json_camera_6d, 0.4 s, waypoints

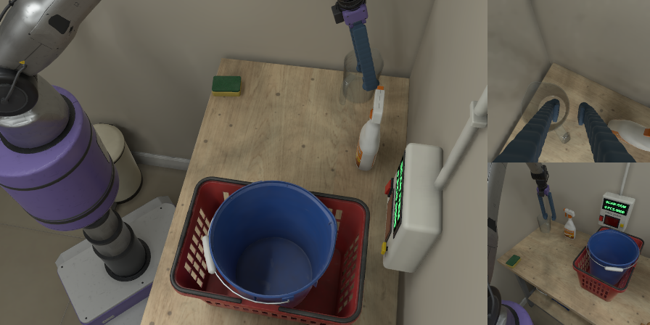R 366 -265 1479, 33 43 84, 15 86 -50, 45. Camera 1318, -7 -51 -86
{"arm": {"position": [0.366, -0.265, 1.479], "rotation": [0.931, -0.289, -0.223, 0.146, 0.856, -0.496], "gripper": 0.045}}

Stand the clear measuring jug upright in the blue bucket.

{"arm": {"position": [0.380, -0.247, 1.513], "rotation": [0.928, -0.293, -0.232, 0.147, 0.856, -0.495], "gripper": 0.045}}
